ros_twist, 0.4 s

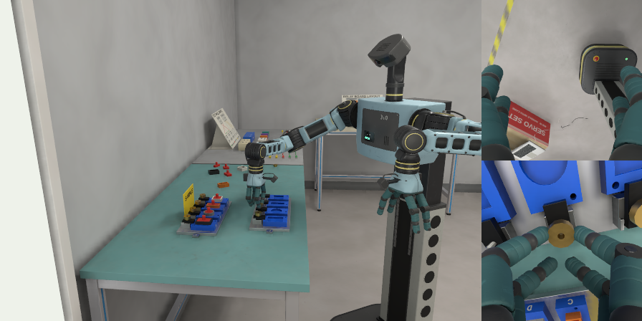R 547 -204 62, 1 0 -100, 69 72 0, 21, tips 18 -19 131, 19 18 131, -19 11 129, -19 -13 130. L 373 399 199, 0 0 -100, 0 -100 0, 112, tips 19 66 131, 19 -66 131, -19 -66 131, -19 66 131. Base. Camera 1130 1126 621, -35 -90 -25, -93 37 -3

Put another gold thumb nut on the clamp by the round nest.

right_twist: {linear: {x: -0.041, y: -0.004, z: 0.000}, angular: {x: 0.03, y: 0.00, z: -2.19}}
right_gripper: {position: 0.005}
right_thumb: {thumb_x: 0.000, thumb_y: 0.002, thumb_z: 0.001}
right_index: {index_x: 0.000, index_y: -0.005, index_z: -0.003}
right_middle: {middle_x: 0.000, middle_y: -0.004, middle_z: 0.000}
right_ring: {ring_x: 0.000, ring_y: 0.004, ring_z: -0.001}
left_twist: {linear: {x: 0.000, y: -0.001, z: 0.000}, angular: {x: 0.00, y: 0.00, z: 0.00}}
left_gripper: {position: 0.112}
left_thumb: {thumb_x: 0.000, thumb_y: 0.000, thumb_z: 0.000}
left_index: {index_x: 0.000, index_y: 0.000, index_z: 0.000}
left_middle: {middle_x: 0.000, middle_y: 0.000, middle_z: 0.000}
left_ring: {ring_x: 0.000, ring_y: 0.000, ring_z: 0.000}
cmd_vel: {linear: {x: 0.000, y: 0.000}, angular: {z: 0.000}}
